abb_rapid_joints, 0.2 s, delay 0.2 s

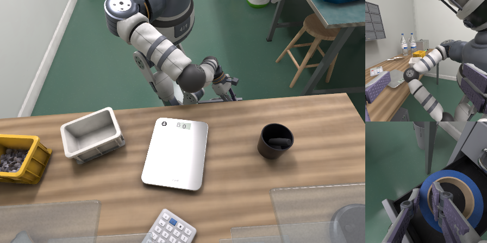R joints 90 1 52 104 22 78 122, 358 33 158, 60 10 -80, 16 -99 0, 22. L joints 143 53 58 102 16 -72 80, 330 71 645, -41 -91 -7, -91 41 -4, 120. Torso joints 390. Camera 626 -557 978, -40 37 -84, 74 67 -6
T_ROB_R: MoveAbsJ [90.5,1.0,52.4,103.7,21.9,77.5,121.8], vmax, fine, tool0;
T_ROB_R: g_MoveTo 21.5;
T_ROB_L: MoveAbsJ [143.1,53.4,58.0,102.2,16.1,-71.7,80.2], vmax, fine, tool0;
T_ROB_L: g_MoveTo 120.0;
Set_torso [390.4];

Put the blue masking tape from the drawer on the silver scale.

T_ROB_R: MoveAbsJ [99.7,2.3,66.3,114.5,39.2,96.0,127.1], vmax, fine, tool0;
T_ROB_R: g_MoveTo 0.0;
T_ROB_L: MoveAbsJ [143.1,53.4,57.9,102.3,16.1,-71.6,80.2], vmax, fine, tool0;
